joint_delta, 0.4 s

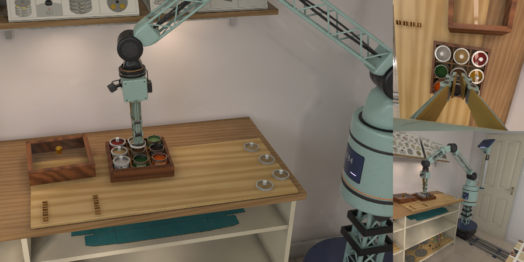R joints 8 50 77 0 55 -7, 932 -135 125, -5 0 -100, -3 -100 0, 12. Torso joints 158. Camera 1190 1565 1066, -24 -85 -47, -97 26 2

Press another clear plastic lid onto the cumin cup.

R501506504500490499488
